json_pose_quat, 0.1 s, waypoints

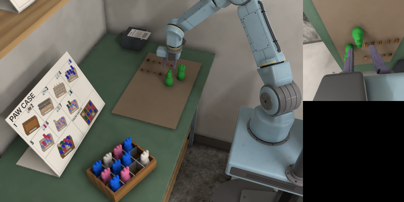R 523 -213 925, 0 0 -100, 100 6 0, 35. Base. Camera 202 998 1866, 24 -69 -68, -94 -34 1
{"arm": {"position": [0.523, -0.213, 0.925], "rotation": [0.001, 0.686, 0.727, 0.000], "gripper": 0.035}, "base": [0.000, 0.000, 0.000]}

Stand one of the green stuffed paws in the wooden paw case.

{"arm": {"position": [0.523, -0.213, 0.923], "rotation": [0.003, 0.686, 0.727, 0.000]}, "base": [0.000, 0.001, 0.000]}
